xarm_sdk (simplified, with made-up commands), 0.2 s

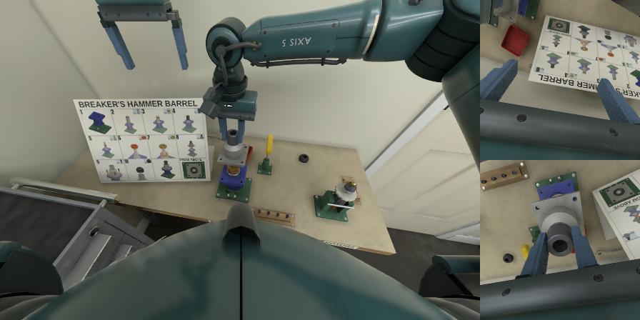R 434 21 251, 0 0 -100, 18 98 0, 32. L 499 185 407, 0 0 -100, 0 100 0, 110. Base. Head 0 50. Camera 107 0 544, 64 0 -77, 0 -100 0
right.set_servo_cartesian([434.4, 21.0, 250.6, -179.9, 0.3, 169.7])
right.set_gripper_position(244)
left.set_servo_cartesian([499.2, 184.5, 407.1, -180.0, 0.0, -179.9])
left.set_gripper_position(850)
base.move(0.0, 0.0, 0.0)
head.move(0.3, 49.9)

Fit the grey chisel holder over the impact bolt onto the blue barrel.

right.set_servo_cartesian([424.4, 22.9, 245.6, -179.9, 0.3, 170.1])
right.set_gripper_position(2)
left.set_servo_cartesian([498.9, 184.5, 407.2, -180.0, 0.0, -179.9])
head.move(0.2, 49.8)
